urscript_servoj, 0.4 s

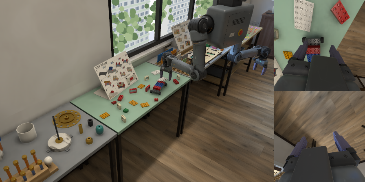R joints -2 -3 96 98 31 -95 -22, -55 -603 77, 0 0 -100, -97 26 0, 94. L joints -16 -1 0 111 -14 -95 -58, 337 225 83, 0 0 -100, -95 -32 0, 77. Torso joints 564. Base. Camera -960 1433 1080, 69 -48 -54, -57 -82 0
servoj([-0.0410, -0.0558, 1.6792, 1.7019, 0.5472, -1.6639, -0.3904]) # right
rq_move(0) # right
servoj([-0.2788, -0.0199, 0.0055, 1.9341, -0.2437, -1.6588, -1.0160]) # left
rq_move(47) # left
set_torso([0.564])
set_base([0.000, 0.000, 0.0000])

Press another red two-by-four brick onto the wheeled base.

servoj([-0.2460, 0.0294, -0.2565, 1.8894, -0.4048, -1.6537, -1.1135]) # left
